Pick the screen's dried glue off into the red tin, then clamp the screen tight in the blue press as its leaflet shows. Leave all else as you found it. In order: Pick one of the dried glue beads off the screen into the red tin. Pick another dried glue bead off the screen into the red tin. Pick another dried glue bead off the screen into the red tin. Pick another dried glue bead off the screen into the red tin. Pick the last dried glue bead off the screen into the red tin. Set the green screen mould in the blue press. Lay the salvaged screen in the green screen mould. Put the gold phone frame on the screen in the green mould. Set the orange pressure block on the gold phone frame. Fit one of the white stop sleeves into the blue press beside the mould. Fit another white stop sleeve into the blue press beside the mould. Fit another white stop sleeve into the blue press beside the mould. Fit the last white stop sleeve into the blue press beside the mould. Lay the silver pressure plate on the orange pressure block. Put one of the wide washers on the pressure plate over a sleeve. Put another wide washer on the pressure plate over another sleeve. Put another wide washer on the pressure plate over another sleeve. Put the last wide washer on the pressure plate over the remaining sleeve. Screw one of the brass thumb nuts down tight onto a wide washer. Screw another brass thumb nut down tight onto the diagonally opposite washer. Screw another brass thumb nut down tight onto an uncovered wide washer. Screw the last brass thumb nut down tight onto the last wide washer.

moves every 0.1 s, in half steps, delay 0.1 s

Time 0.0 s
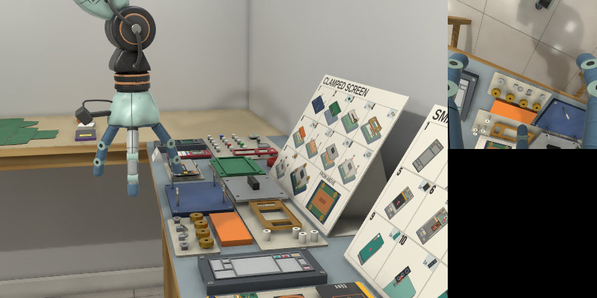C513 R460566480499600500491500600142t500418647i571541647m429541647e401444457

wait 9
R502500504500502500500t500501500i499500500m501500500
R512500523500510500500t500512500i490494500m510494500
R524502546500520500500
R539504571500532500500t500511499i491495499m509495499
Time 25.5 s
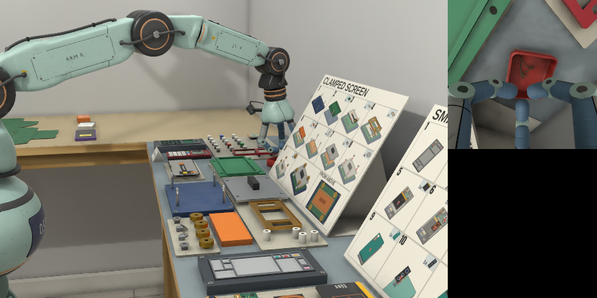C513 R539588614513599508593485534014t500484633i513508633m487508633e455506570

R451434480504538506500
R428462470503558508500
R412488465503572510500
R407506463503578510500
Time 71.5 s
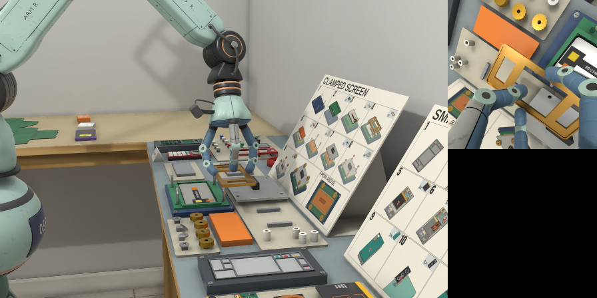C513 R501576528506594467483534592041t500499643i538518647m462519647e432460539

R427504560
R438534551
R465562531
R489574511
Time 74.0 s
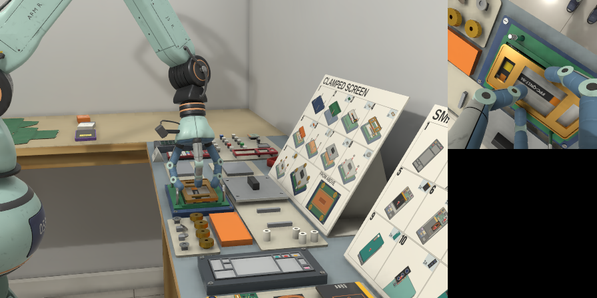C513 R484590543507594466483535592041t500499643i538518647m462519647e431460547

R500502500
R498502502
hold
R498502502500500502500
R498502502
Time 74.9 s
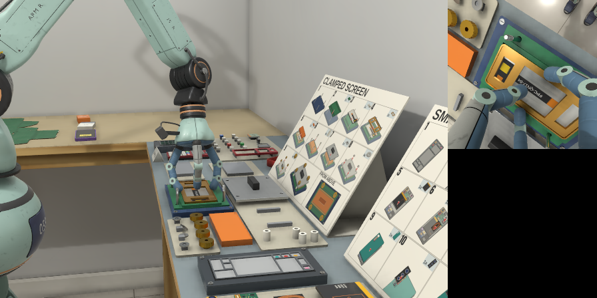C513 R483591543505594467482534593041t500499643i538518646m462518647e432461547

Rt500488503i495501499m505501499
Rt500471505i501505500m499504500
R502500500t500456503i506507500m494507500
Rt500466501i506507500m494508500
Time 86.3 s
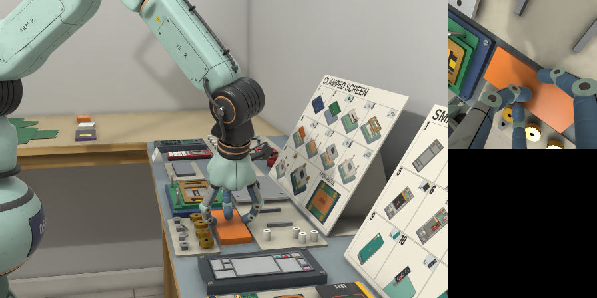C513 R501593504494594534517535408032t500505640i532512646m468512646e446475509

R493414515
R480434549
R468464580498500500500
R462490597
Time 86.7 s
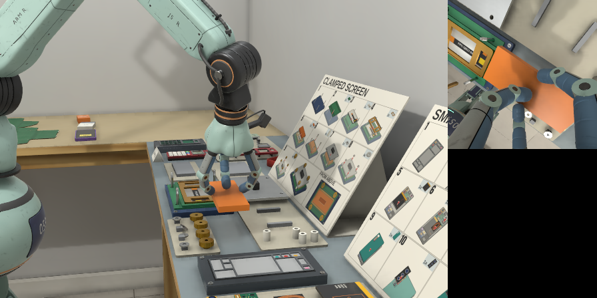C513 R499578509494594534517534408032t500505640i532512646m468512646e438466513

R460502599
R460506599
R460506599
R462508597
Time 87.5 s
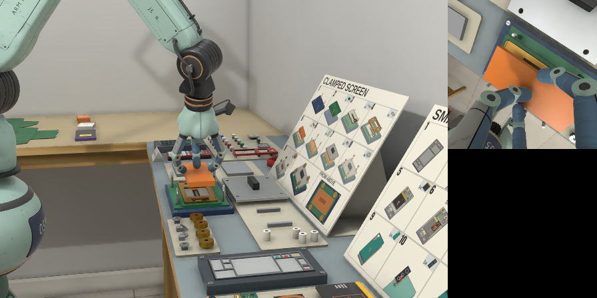C513 R483581548494594532517533407032t500505640i532511646m468511646e429457531

hold
hold
hold
hold
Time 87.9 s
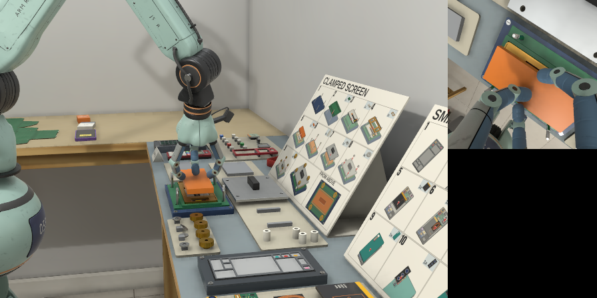C513 R482584550494594533517533407032t500505640i532511646m468511646e431458531

hold
hold
R500498498
hold
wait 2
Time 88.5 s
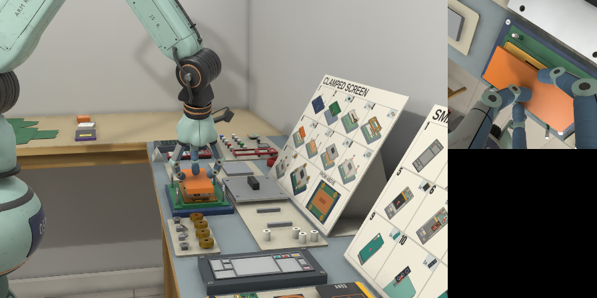C513 R482584549494594533517533407032t500505640i532511646m468511646e431458531

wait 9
R500512502496498500500
R500522502494498500500
R500522502
R500516500i484495495m516495495
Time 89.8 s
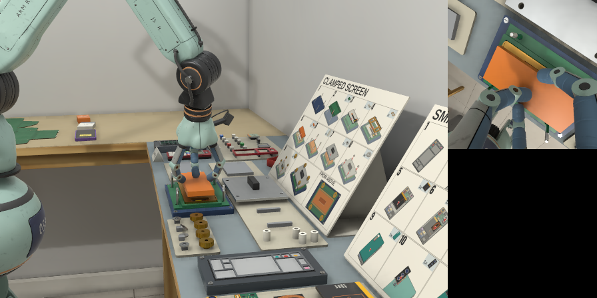C513 R482587549493595531518531407032t500505640i532511646m468511646e432459532

R500508500t500491504i489498497m511498497
Rt500470508i499503499m502506499
Rt500461507i506508501m495510501
R500500500t500465503i507508500m493508500
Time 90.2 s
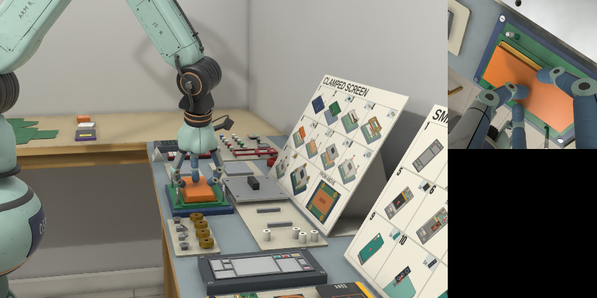C513 R482589550494595530518531407032t500495644i532511646m468512646e433460532

Rt500479501i507509501m493508501
Rt500488499i502505500m497504500
Rt500495498
Rm501500500
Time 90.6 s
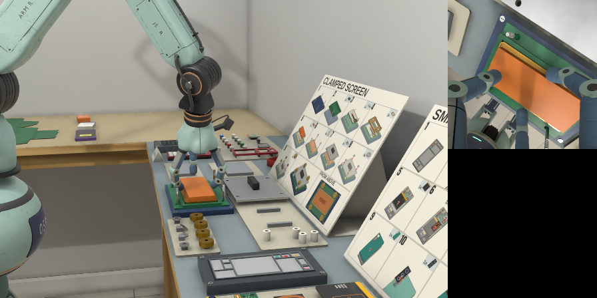C513 R482589550494595530518531407069t500459648i538521647m462522647e433460532

Rt500499499m500499500
hold
hold
R507478492498492498500
R516462481498480494500t500506500i495497500m505497500
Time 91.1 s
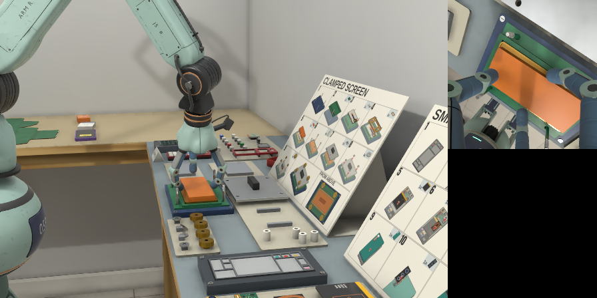C513 R482589549493595530518531407070t500457646i537522647m462521647e433460532

R533468458497454486500t500512500i490494500m511494500
R553488438496430478500t500512500i490494500
R562498429494418475500t500512500i489494500m511494500
R564498427492414477500t500512500i489494500m511494500
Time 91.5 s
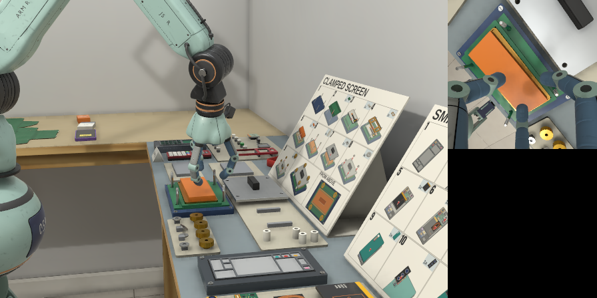C513 R491583539495597526556524421049t500468646i529517647m472516647e433460529

R562498427492414479500t500508500i492496500m508496500
R562498427492414479500t500504499i494497498m506497498
R562498427491412481500t500503500i496498500m504498500
R562498425491412483500t500504499i495497498m505497498
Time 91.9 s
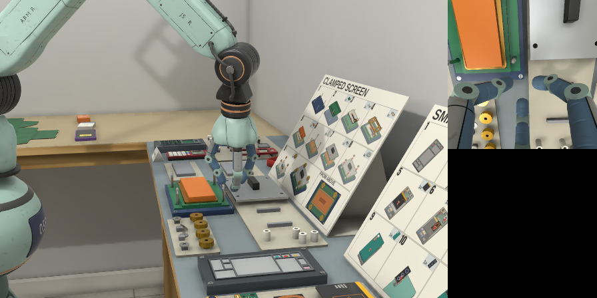C513 R505583523496598517595509471028t500478646i519512646m481511646e440466524

R564498425491412485500t500502501i498499501m501499501
R562498427491412487500t500503499i496497498m504497498
R562500429491412489500t500499501i502500501m499501501
R562500429491412489500i501500501m499501501
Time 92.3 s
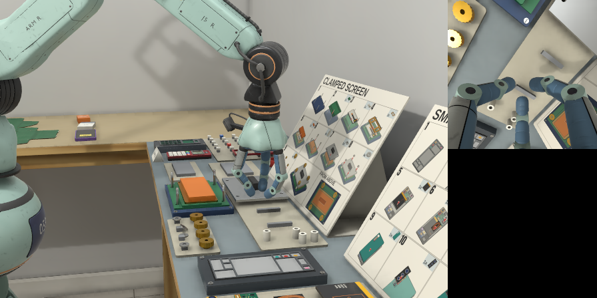C513 R518583507497600510593499536021t500481646i516509645m484509645e447474519

R562498429491414491500m498501501
R558500432489420493500
R542512449490440495500
R526520470494462498500
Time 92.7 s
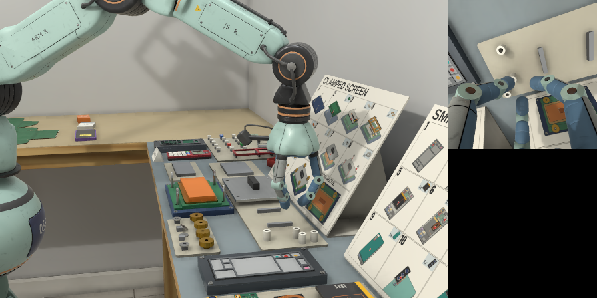C513 R531583492499600502555499583024t500480647i517510647m483510646e454485513

R511514487498482500500
hold
R500500502
hold
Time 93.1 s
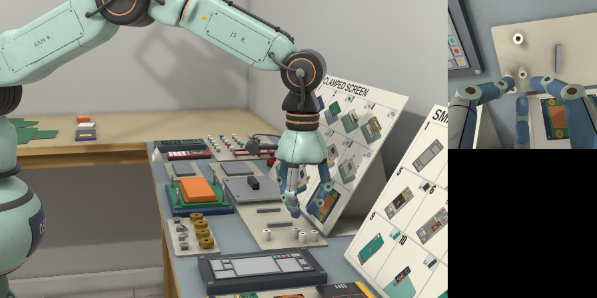C513 R534585489499600501545500589024t500480647i517510647m483510646e456490511

hold
R500500500
R498514500
R494536498500502498500
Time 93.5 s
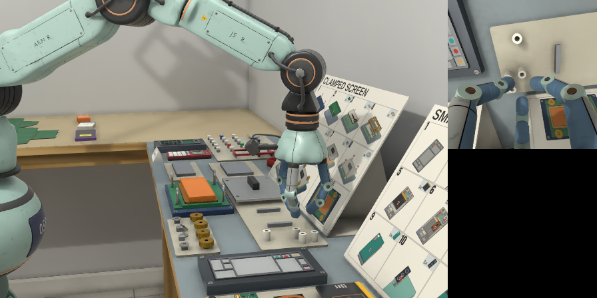C513 R534585489499600500545500589024t500480647i517510647m483510646e456490511

R492548497
R496544500
R500532500
R500514500
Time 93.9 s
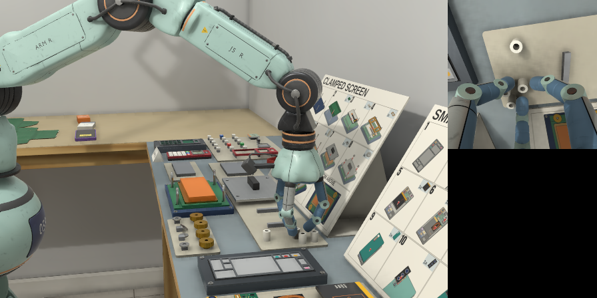C513 R532595489500600501546499589024t500480647i517510647m483510646e458492510

hold
hold
Rt500506500i495497500m504498500
hold
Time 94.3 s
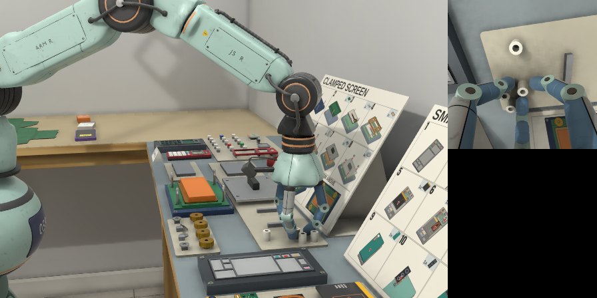C513 R532596489500600501546499589024t500480647i517510647m483510646e458493510

Rt500506499i495497499m504498500
Rt500506499i495497499m504498500
Rt500505500i495497500m504498500
Rt500504500m504498500
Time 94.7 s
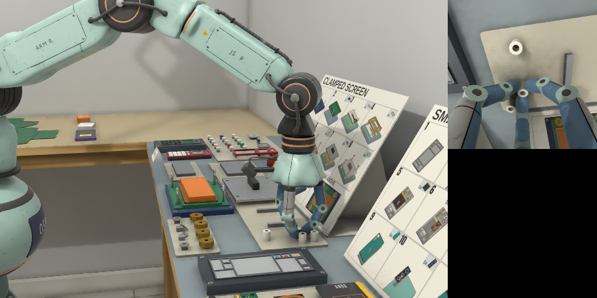C513 R532596489500600501546499589011t500487646i512506647m487508647e458493510

Rt500501499i497499498m503498498
Rt500505497i493496495m507496496
hold
Rt500505497
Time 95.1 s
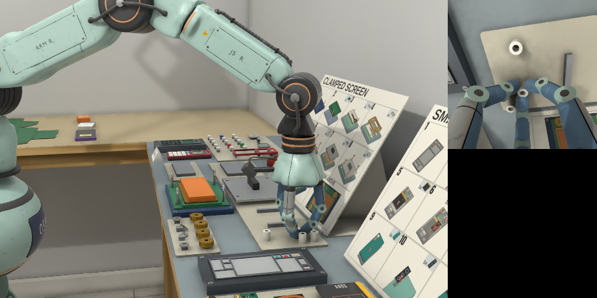C513 R532596489500600501546499589009t500488647i511506646m488507646e458493510

Ri494497497
hold
Ri494498497
R500492502
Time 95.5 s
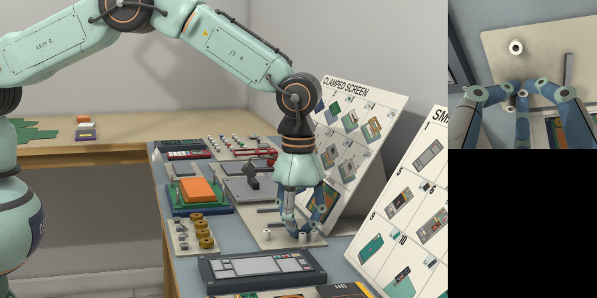C513 R532596489500600501546499589009t500488646i511505646m488507646e458493510

R498474504
R482464523
R460468555500496500500
R442474580t500502499i496498498m504497498
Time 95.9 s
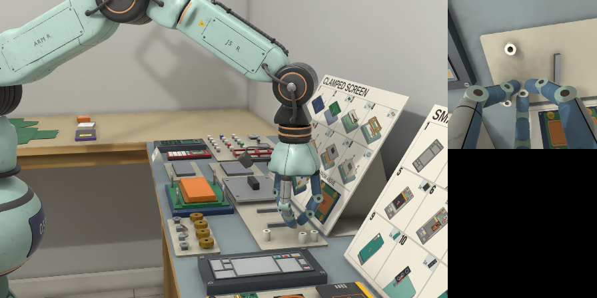C513 R530590492500600501545499589009t500488646i511506646m488507646e456489512

R435474587500496502500
R435474587500494502500t500503498i495498497m504497497
R435476587t500504498i494498497m505497497
R433476591502496500500t500505498i494497497m506496497
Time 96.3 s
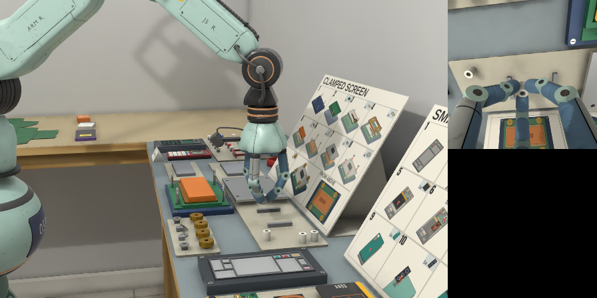C513 R516585511500600500542500591009t500488646i511506646m488507646e447473521

R435476589502494500500
R439480581
R446490570500496502500
R464502549t500503498i495498497m505497497
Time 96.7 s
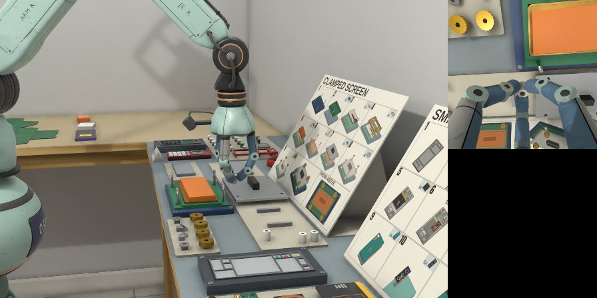C513 R502580529501600500539500592009t500488646i511506646m488507646e436462530

R484512525t500503499i496498498m504497498
R498514506
Rm504498498
R500502498
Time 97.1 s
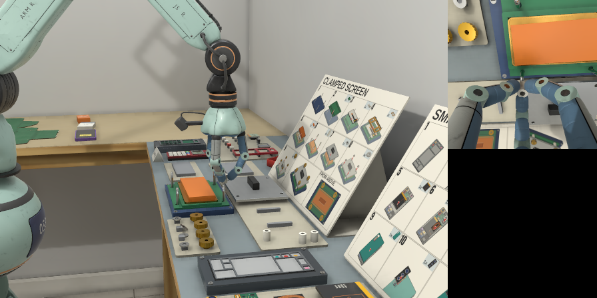C513 R498582534500600500538500592009t500488646i511506646m488507646e434461533

hold
hold
R498500498500498502500
R498502498
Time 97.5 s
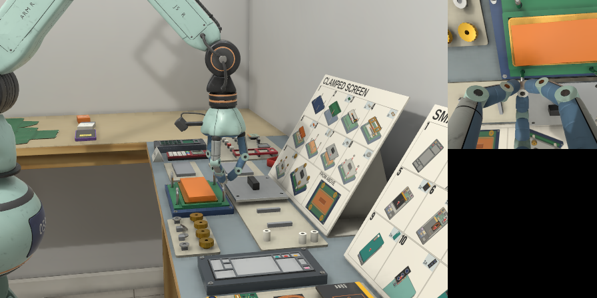C513 R498583534500600500538500592009t500488646i511506646m488507646e434461533

R498504500
R498504500
R500508500
R500512500
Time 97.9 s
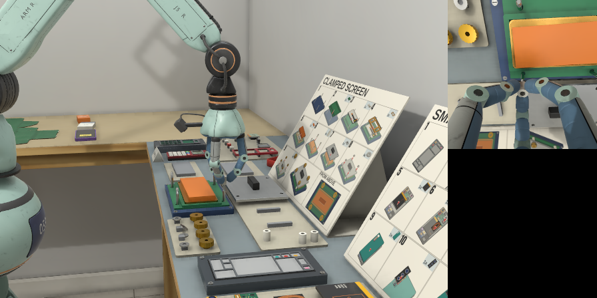C513 R498583534499600500537500593009t500488646i511506646m488507646e434461533

hold
hold
R500500500
hold
